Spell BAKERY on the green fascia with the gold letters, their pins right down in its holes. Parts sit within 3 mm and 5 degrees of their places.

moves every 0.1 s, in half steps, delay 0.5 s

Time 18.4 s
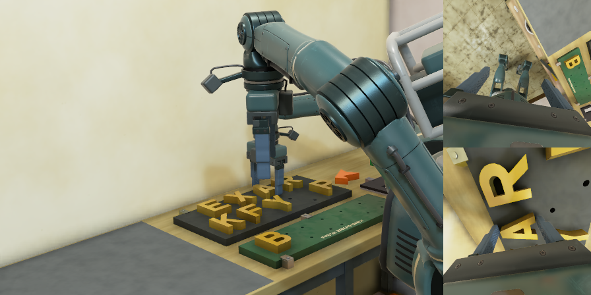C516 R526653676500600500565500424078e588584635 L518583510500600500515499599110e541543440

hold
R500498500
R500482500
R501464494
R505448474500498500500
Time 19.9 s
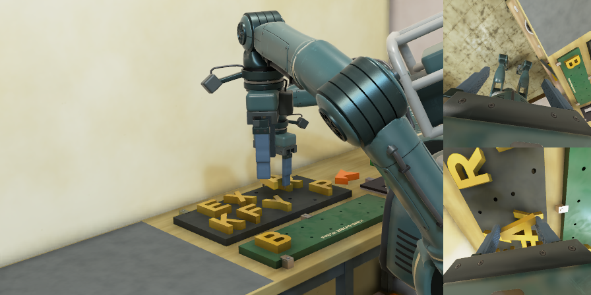C516 R530639653499600501566501425070e603579634 L518583510500600500515500599110e541543440

R517502400
R516506406
R516508417
R510514439
R507518461
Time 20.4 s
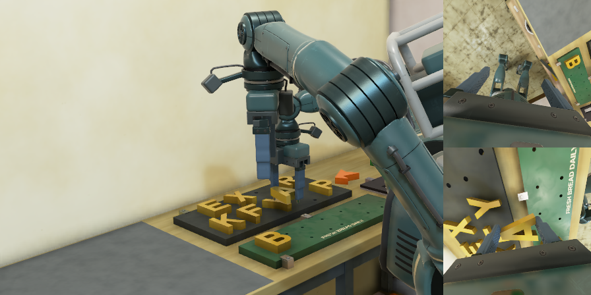C516 R535638626500600501566501425070e610575632 L518583510500600500515500599110e541543440

R501514483498500499500
R500510496
hold
hold
hold
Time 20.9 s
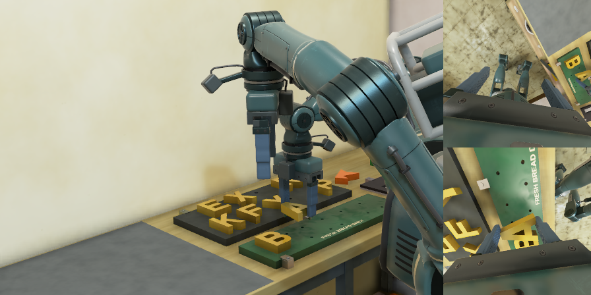C516 R539640605500600501566501425070e609571629 L518583510500600500515500599110e541543440

R500514500501502503500
R500528500
R502532501
R500530500
R500524500
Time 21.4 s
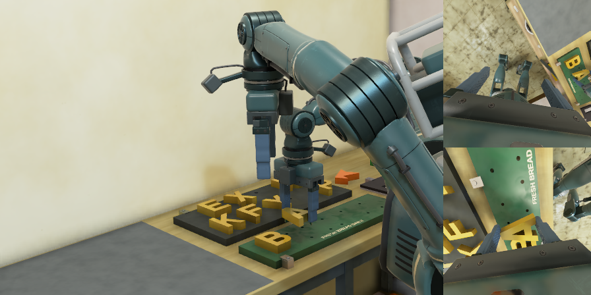C516 R539643603500600500566500425070e608571630 L518583510500600500515500599110e541543440

R500520500
R500518500
R500522500500500500500
R500524500
R500524500
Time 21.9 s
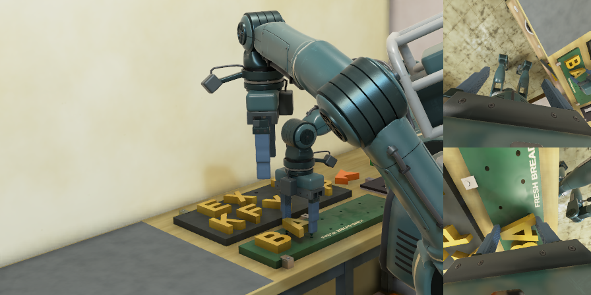C516 R539649603499600501566501425070e607573631 L518583510500600500515499599110e541543440

R500520500
hold
hold
R500508500500500500500
R500504500500500500516
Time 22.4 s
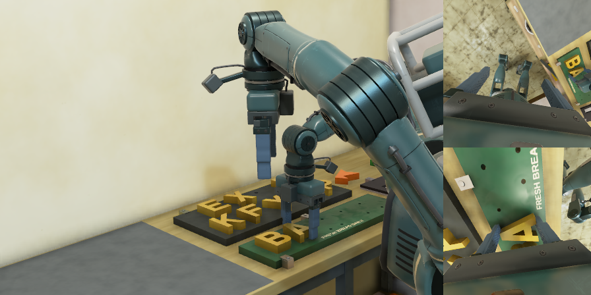C516 R539653603499600501565502424071e605574631 L518583510500600501515499599110e541543440

hold
hold
hold
R502498496
R501480498
R495458502
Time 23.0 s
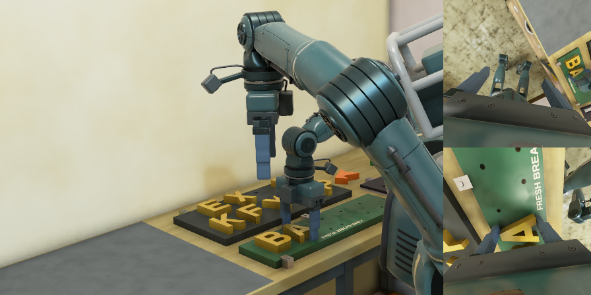C516 R539654603499600501565502424075e605574631 L518583510500600501515499599110e541543440

R469442510
R441440519
R415456527
R403478531498498499500
R395492534
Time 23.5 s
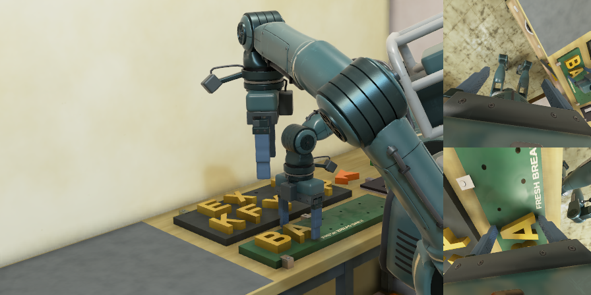C516 R539651603499600501565501424086e606574631 L518583510500600500515500599110e541543440

R396498532
R400502532
R410508529
R432514524
R456516515
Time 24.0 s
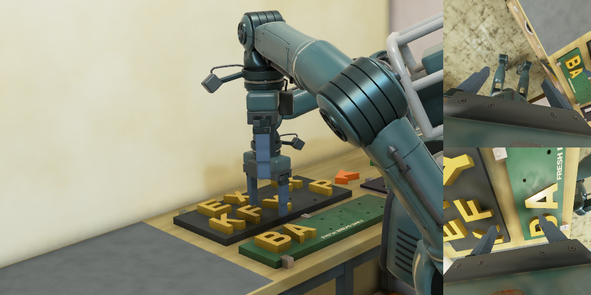C516 R522640609500600500566500425086e593566627 L518582510500600500515500599110e541543440

R479512508
R494508504
hold
hold
hold
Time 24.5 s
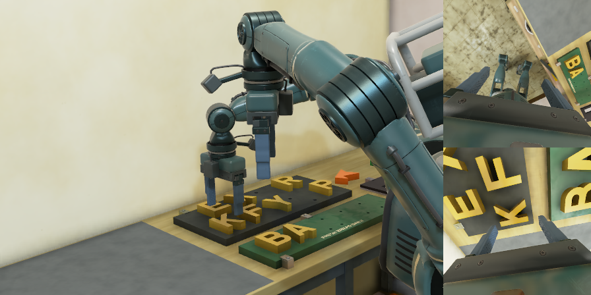C516 R496642616501600499566499425086e570567620 L518583510500600500515500599110e541543440

R500502500
hold
R502510501
R505524502
R507534503
R503536503502500501500
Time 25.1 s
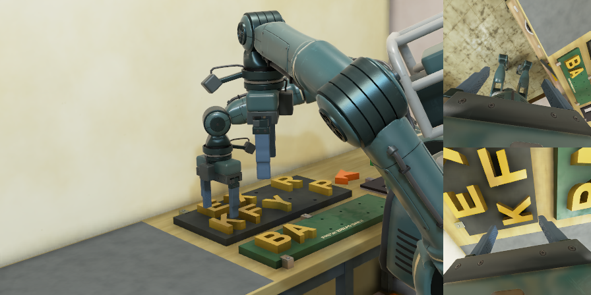C516 R495643617500600500566500425086e567568620 L518583510500600500515499599110e541543440

R501532503502500501492
R500524500
R500514500
hold
hold
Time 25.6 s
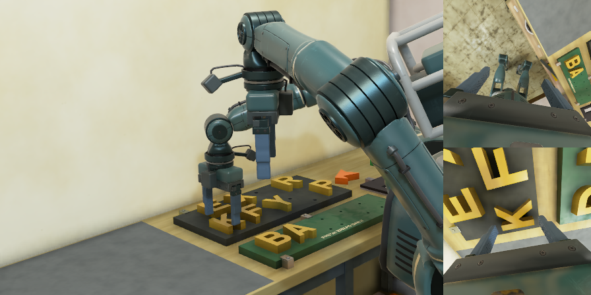C516 R496648617500600500566500425086e567569621 L518583510500600500515499599110e541543440

R500498500500500500476
hold
R500500500
hold
R500496500
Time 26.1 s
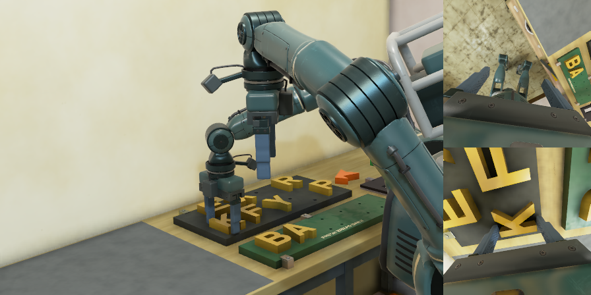C516 R496653617500600500566500425078e566571621 L518583510500600500515499599110e541543440

R500482500
R505464498
R527448494
R553442493
R577454491498500499500
R592472487
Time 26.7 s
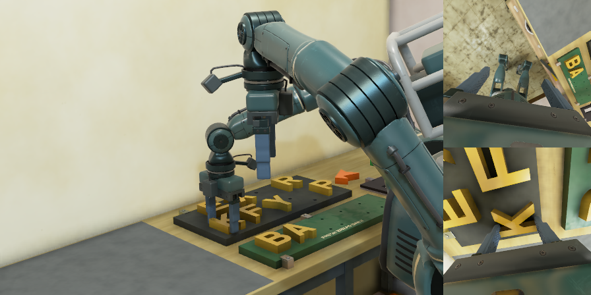C516 R496653617500600500566500425070e566571621 L518583510500600500515499599110e541543440

R601486486499500497500
R602494487
R599500485
R599502485e593536518
R593506487
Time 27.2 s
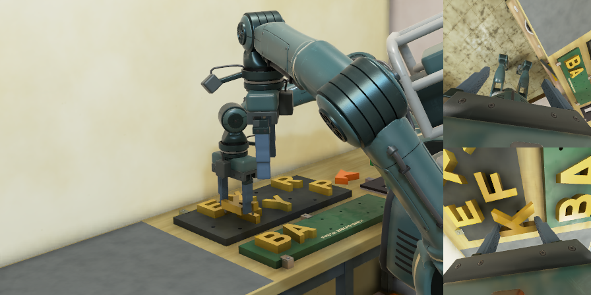C516 R506641616499600500566501425070e579566624 L518583510500600501515499599110e541543440

R585510488499500497500
R564516489
R543518493
R521516498
R506510501
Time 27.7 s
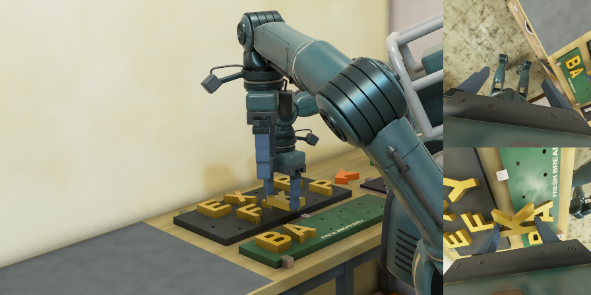C516 R533638613499600500566501425070e606573631 L518583510500600501515499599110e541543440

hold
R500502500
hold
hold
R500514500502500501500
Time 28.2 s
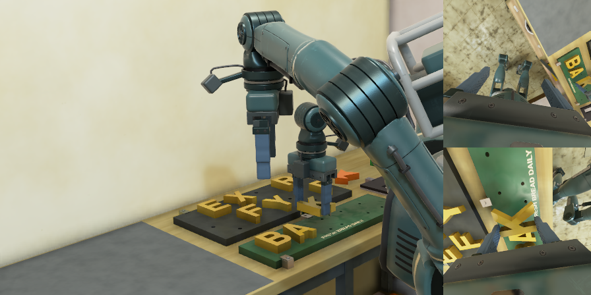C516 R548642610500600500566500425070e620576630 L518583510500600501515499599110e541543440

R501528498
R503532499
R500528500
R500522500
R500518500
R500518500
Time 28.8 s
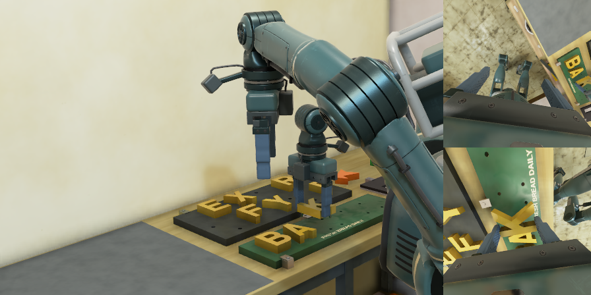C516 R548644610500600501566501425070e620576630 L518583510500600500515499599110e541543440

R500524500500500500500
R502526501
R502526501
R502524501
R502520501
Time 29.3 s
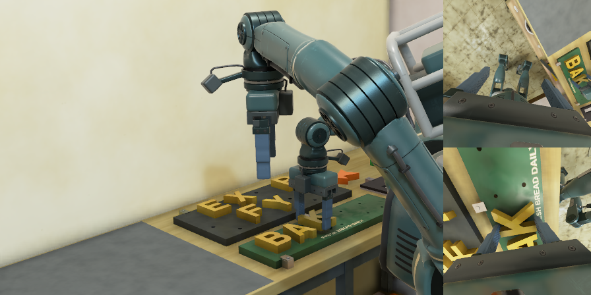C516 R548650610500600501566501425070e618577631 L518583510500600500515499599110e541543440

hold
hold
R500508500
R500504500500500500517
hold
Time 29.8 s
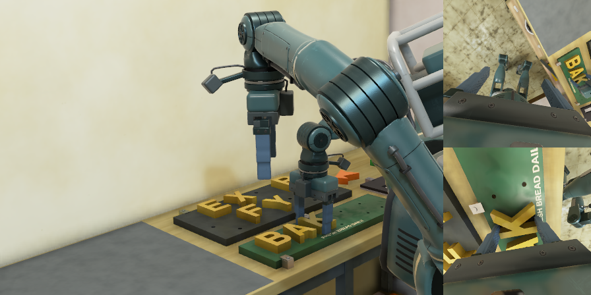C516 R548653610498600501566502425070e618578631 L518583510500600501515499599110e541543440

hold
hold
R503500497
R502488496
R500474500
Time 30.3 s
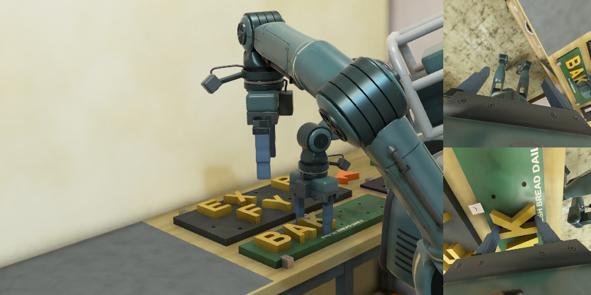C516 R547653610498600502566503425075e618578631 L518583510500600500515499599110e541543440

R499468502
R500468500500498500467
R502480501500484500500
R505494504500468500500
R506500507500462500500
